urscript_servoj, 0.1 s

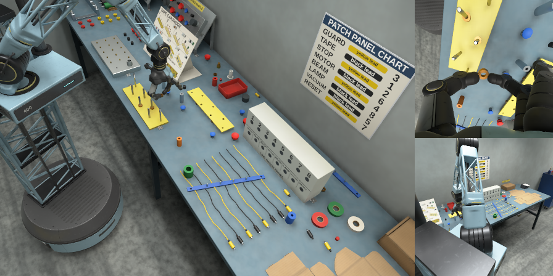R joints -41 41 16 114 -24 27 -8, 406 485 131, 1 0 -100, 11 99 0, 15, tips 0 -21 158, 30 108 170, 0 17 160, -30 108 170. Torso joints 672. Base. Camera 1233 -432 1228, -33 56 -76, 83 56 6
servoj([-0.7239, 0.7242, 0.2824, 1.9925, -0.4194, 0.4740, -0.1466])
rq_move(230)
set_thumb([0.000, -0.021, 0.158])
set_index([0.030, 0.108, 0.170])
set_middle([0.000, 0.017, 0.160])
set_ring([-0.030, 0.108, 0.170])
set_torso([0.672])
set_base([0.000, 0.000, 0.0000])

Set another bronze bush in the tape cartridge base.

servoj([-0.8373, 0.7115, 0.2563, 2.0525, -0.4083, 0.4275, -0.0349])
rq_move(255)
set_thumb([0.000, -0.017, 0.156])
set_index([0.030, 0.104, 0.172])
set_middle([0.000, 0.011, 0.157])
set_ring([-0.030, 0.105, 0.171])
